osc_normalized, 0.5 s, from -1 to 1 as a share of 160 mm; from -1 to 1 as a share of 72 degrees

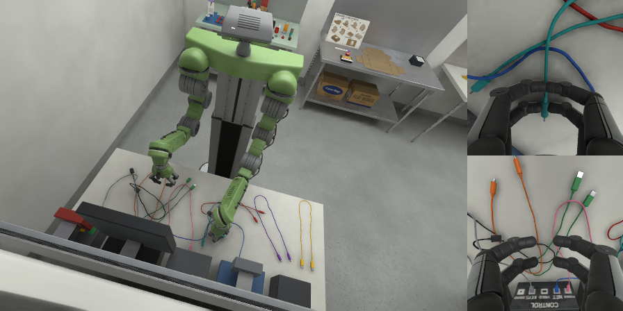R 442 -229 129, 5 0 -100, 0 100 0, 22, tips 18 -19 131, 18 19 131, -18 19 130, -18 -19 131. L 577 102 1, 1 1 -100, -85 53 0, 0, tips 18 5 128, 18 -3 129, -18 -10 129, -18 11 129. Base. Camera 893 94 1124, -59 -2 -81, -23 96 14

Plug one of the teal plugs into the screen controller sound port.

[0.002, 0.001, -0.001, 0.000, 0.000, 0.000, 0.64, 0.000, 0.000, 0.000, 0.000, 0.000, 0.000, 0.000, 0.000, 0.000, 0.000, 0.000, 0.000, -0.144, -0.024, 0.568, 0.148, -0.103, -0.063, 1.00, 0.002, 0.001, 0.006, 0.000, 0.000, 0.000, 0.000, 0.000, 0.000, 0.000, 0.000, 0.000, 0.000, 0.000, 0.000]
